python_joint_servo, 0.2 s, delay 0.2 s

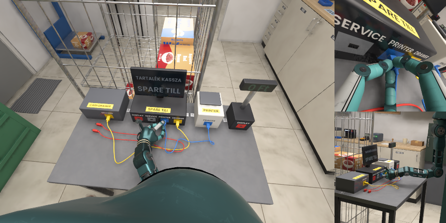R joints -45 -11 107 -36 -34 131, 473 167 47, 91 -29 -29, -24 -95 20, 6, tips 0 -3 152, 11 7 152, -15 8 152. Torso joints 639. Base. Head 17 54. Camera 98 22 724, 56 17 -81, 29 -96 0
arm.servo_j([-0.787, -0.183, 1.873, -0.631, -0.596, 2.286])
arm.gripper.move(0.006)
arm.move_thumb(0.000, -0.003, 0.152)
arm.move_index(0.011, 0.007, 0.152)
arm.move_middle(-0.015, 0.008, 0.152)
torso.move(0.639)
base.move(0.000, 0.000, 0.000)
head.move(0.299, 0.949)

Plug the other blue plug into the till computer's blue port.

arm.servo_j([-0.771, -0.172, 1.846, -0.627, -0.573, 2.280])
arm.gripper.move(0.000)
arm.move_thumb(0.000, 0.004, 0.148)
arm.move_index(0.002, 0.001, 0.147)
arm.move_middle(-0.002, 0.001, 0.147)
base.move(0.000, 0.000, -0.001)
head.move(0.300, 0.949)
